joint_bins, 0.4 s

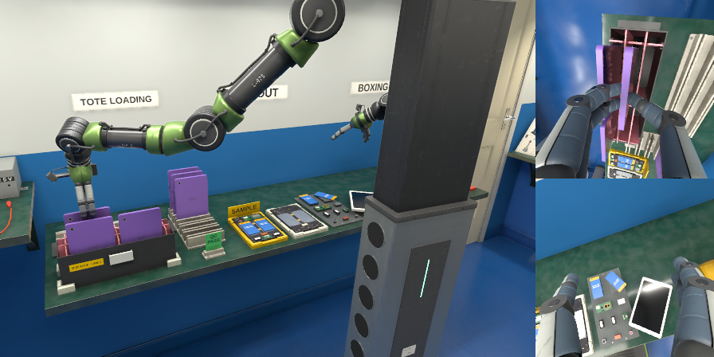R joints 15 -6 117 48 -79 73, 556 -242 1118, 65 -4 -76, -13 -99 -5, 126, tips 0 -75 146, 12 74 147, -12 74 147. L joints 68 37 54 27 -77 116, 343 779 1032, -17 -3 -99, 98 10 -17, 2, tips 0 10 144, 12 -9 146, -12 -9 146. Torso joints 831. Base. Camera -756 679 1542, 86 -36 -37, -37 -93 3

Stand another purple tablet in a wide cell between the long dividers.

128 128 128 128 128 128 255 128 128 128 128 128 128 128 128 128 128 128 126 128 130 127 0 128 128 129 128 129 127 128 129 127 128 128 128 128
